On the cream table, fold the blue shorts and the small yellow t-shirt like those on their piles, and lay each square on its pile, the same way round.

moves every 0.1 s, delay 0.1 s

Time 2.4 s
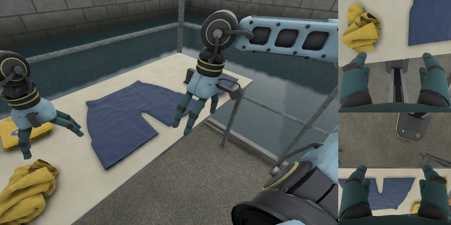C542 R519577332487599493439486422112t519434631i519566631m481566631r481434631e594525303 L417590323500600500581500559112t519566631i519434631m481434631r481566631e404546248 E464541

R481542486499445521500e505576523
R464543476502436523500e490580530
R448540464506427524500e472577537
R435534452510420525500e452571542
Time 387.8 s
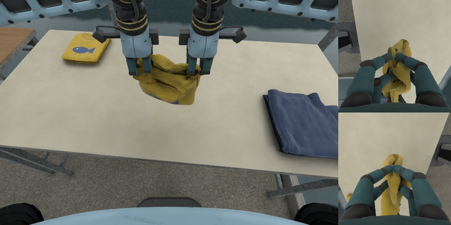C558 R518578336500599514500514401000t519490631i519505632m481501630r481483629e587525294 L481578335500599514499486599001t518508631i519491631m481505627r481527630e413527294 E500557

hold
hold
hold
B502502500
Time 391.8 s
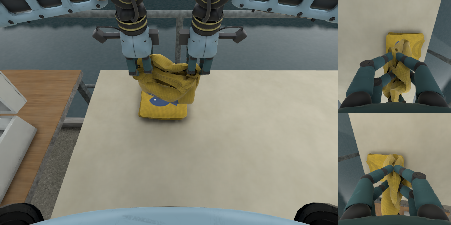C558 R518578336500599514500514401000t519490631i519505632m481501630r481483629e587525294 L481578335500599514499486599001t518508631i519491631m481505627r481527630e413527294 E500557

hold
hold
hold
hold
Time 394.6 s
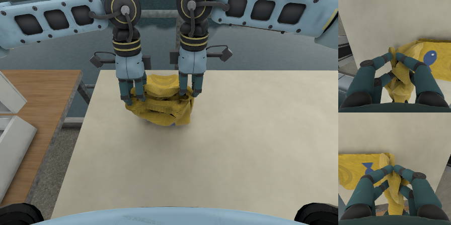C558 R513588324500598483500483402000t519490631i519505632m481501630r481484629e581531298 L476590318500596473499528596001t518507631i519491632m481504628r481527630e410536295 E500557

hold
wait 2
R499503501499500500500 L500504501
R499507504 L499509504
R499512510498500500500 L499515509
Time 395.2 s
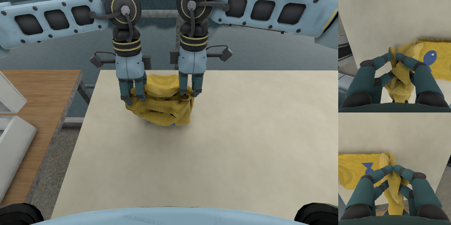C558 R513588324500598483501483402000t519490631i519505632m481501630r481484629e581532299 L477590319500596473499527596001t518507631i519491632m481504628r481527630e410536295 E500557

R499515514497500500500 L499517514
R499514518 L499516519
R499513519 L499513522501500500500
R500511521 L500511525502500500500
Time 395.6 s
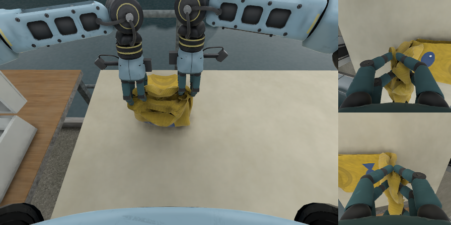C558 R513593328501598479501479402000t519490631i519505632m481501630r481484629e578535300 L476596323500596472499528596001t518507631i519491632m481504628r481527630e412539297 E500557

R500510522 L500509527503500500500
R501509523 L500508528
R501510523 L500508528503500500500
R501511523502500500500 L500509526503500500500
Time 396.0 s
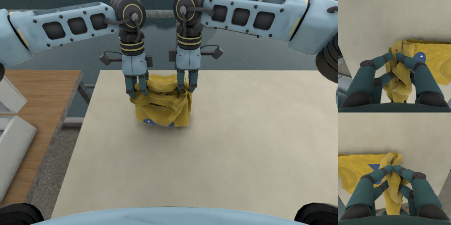C558 R512596336501598479501479402000t519490631i519505632m481501630r481484629e574537302 L476599332500597474499526597001t518507631i519491632m481504628r481527630e416541299 E500557

R500512522503500500500 L500511525504500500500
R500513522504500500500 L500512524505500500500
R500514522505500500500 L500513523505500500500
R500516522505500500500 L500513522505500500500
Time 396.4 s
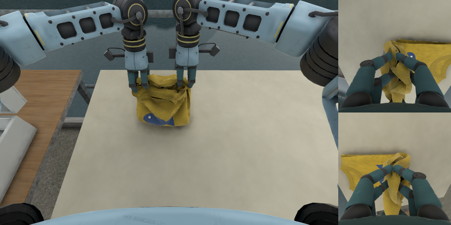C558 R513601344501598481501481402000t519490631i519505632m481501630r481484629e569540303 L476603341500597477499523597001t518507631i519491632m481504628r481527630e421543301 E500557

R500516522506500500500 L500514521505500500500
R501515519505500500500 L500513518505500500500
R501512514 L501510514
R501506508 L500505508
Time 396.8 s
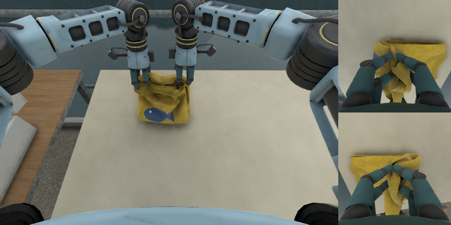C558 R512606352501599486501486401000t519490631i519505632m481501630r481484629e565543304 L476608349500598482499518598001t518507631i519491632m481504627r481527630e425545302 E500557

R500502503
R500500500501500500500 L500500499501500500500
hold
hold
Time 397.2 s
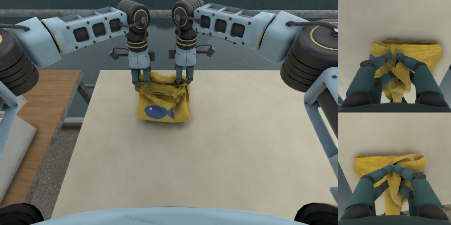C558 R512608354501599487501487401000t519490631i519505632m481501630r481484629e563544304 L476609351500599484499516599001t518508631i519491632m481504627r481527630e426546302 E500557

hold
hold
hold
R500499498
L500499499
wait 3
R501502502501500500500 L500503503501500500500
R501506505 L500506507502500500500
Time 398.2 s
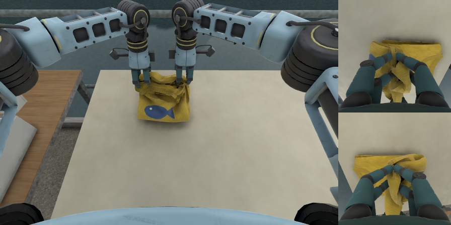C558 R512608354501599488501488401000t519490631i519505632m481501630r481484629e563544304 L476609351500599484499516599001t518508631i519491632m481504627r481527630e426546302 E500557

R500512511503500500500 L500511513503500500500
R500517515504500500500 L500515518503500500500
R500519517504500500500 L500518520504500500500
R501521517504500500500 L500519520505500500500
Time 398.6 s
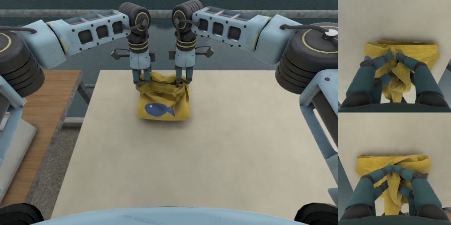C558 R512611358500599490501490401000t519490631i519505632m481501630r481483629e561546305 L476613355500599486499514599001t518508631i519491632m481504627r481527630e429548303 E500557

R500521516505500500500 L500520519506500500500
R500522515506500500500 L500520518506500500500
R500523515506500500500 L500522517507500500500
R500523514506500500500 L500522516507500500500
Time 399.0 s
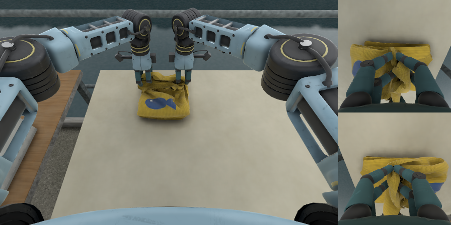C558 R512619364500600495501495400000t519490631i519505632m481501630r481483629e556551304 L476620362500600491499509600001t518508631i519491632m481504627r481527630e434552303 E500557

R501520512505500500500 L500520512507500500500r500473490
R501516508505500500500 L500515509505500500500
R501510504 L500509505504500500500
L500504502
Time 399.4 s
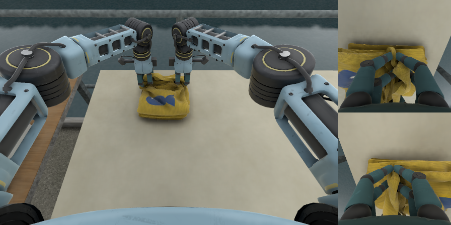C558 R512626369500600500501500400000t519490631i519505632m481501630r481483629e551555304 L476626368500600498499502600001t518508631i519491632m481505627r481527630e438555304 E500557

hold
hold
Lt500476486
hold
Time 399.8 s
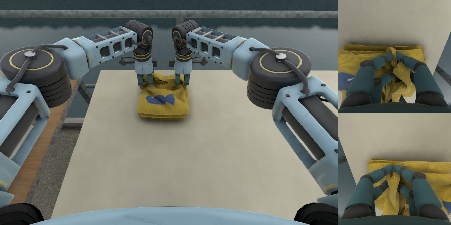C558 R512627370500600502501502400000t519490631i519505632m481501630r481483629e551556304 L476627369500600500499500600001t518508631i519491631m481505627r481527630e438556304 E500557

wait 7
Rt500518490i500473481m500479484r500524489 Lt500481489i500529482m500516488r500476492
Rt500502497i500495494m500500496r500508497 Lt500499497i500508494m500494500r500488497
Rt500484500i500519499m500524501r500490501 Lt500518499i500485499m500471504r500501500
R500500499501500500500t500478501i500527500m500530502r500484502 L500501500t500521500i500477500m500469504r500505501
R500500499t500476501i500530501m500533502r500481502 L500500499501500500500t500525500i500473500m500464502r500508501
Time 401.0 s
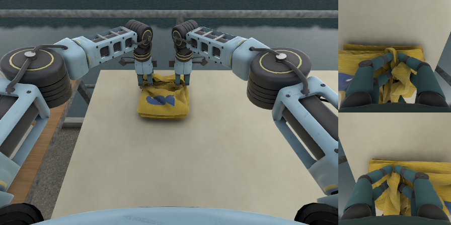C558 R512627370500600502501502400010t519484630i519510630m481508629r481482629e551556304 L476628369500600500499500600012t518516630i519488630m481493629r481525630e438556304 E500557

Rt500488500i500517500m500530500r500488501 Lt500515500i500476500m500468501
R501499498501500500500t500496500m500523499r500496500 Lt500505500i500483499m500473499r500503500
Rt500501500m500517499 L500500498501500500500i500489499m500480499
R501499499501500500500
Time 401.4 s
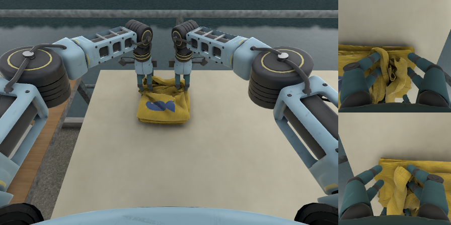C558 R512627370500600503501503400049t519467631i519533631m481538630r481467631e551556304 L476627369501600501499499600056t518534631i519462630m481462630r481532631e437556304 E500557

R501499498501500500500i500499500m500505500 Lt500499500i500498500m500493500
Rm500501501 L500499499501500501500t500499500i500501501m500499501
R500499498501500500500m500498501 Li500504501m500502501
R501500498501500500500m500496501 L500499498502500500500i500505501m500505502
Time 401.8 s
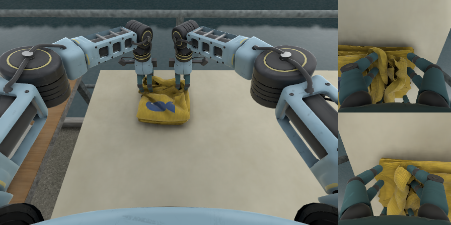C558 R512627370500600504501504400048t519468631i519533631m481542630r481468631e552556304 L476627369500600501499499600057t518532631i519459630m481455629r481532631e437556303 E500557

R501500499m500495501 Li500506501m500507502
R501500499501500500500m500493501 L500500499i500506501m500508502
Rm500493501 L500500500501500500500i500506500m500510501
R500500499502500500500m500493501 Li500506500m500510500
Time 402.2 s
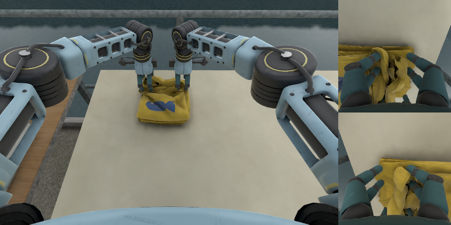C558 R512627370500600504501504400048t519468631i519532631m481537631r481468631e553556304 L476627369501600503499497600051t518532631i519465631m481460631r481532631e436555304 E500557

Rm500493501 Li500505500m500510500
L500501500502500500500m500510500
R501500500m500495500 Li500503500m500509500
R501500500501500500500m500496500 Lm500508499
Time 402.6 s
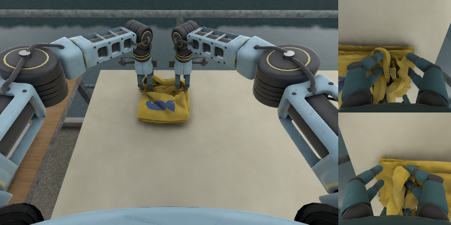C558 R512627370500600506501506400048t519468631i519532631m481532632r481468631e554555304 L476627370501600504499496600047t518532631i519469631m481466632r481532631e436555304 E500557

Li500501500
L500501500m500506499
Li500499500
R500500499m500498499
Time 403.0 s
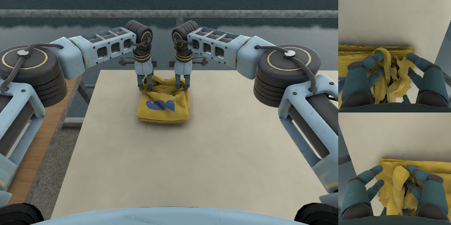C558 R512627370500600506501506400048t519468631i519532631m481531632r481468631e554555304 L476627370501600504499496600046t518532631i519470631m481470631r481532631e436555304 E500557

Li500498500m500503500
Rm500499499
Li500498500m500502500
Lm500502500
Rm500501500 Li500498500m500501500
hold
Lm500501500
R500499499502500500500 L500500499502500501500m500500501
R500499499504500500500 L500499499505500501500
